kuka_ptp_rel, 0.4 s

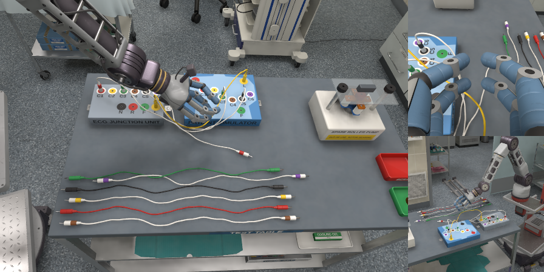R joints 6 29 119 31 -28 66, 943 -131 149, 77 -32 -55, -34 -94 7, 13, tips 18 -15 146, 18 14 147, -18 14 146, -18 -15 146. Torso joints 417. Base. Camera 705 -570 767, 25 49 -84, 93 -35 8

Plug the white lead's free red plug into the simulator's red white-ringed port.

PTP_REL {A1 -0.64, A2 11.14, A3 -8.46, A4 10.65, A5 -12.87, A6 2.93}
GRIP(12.6)
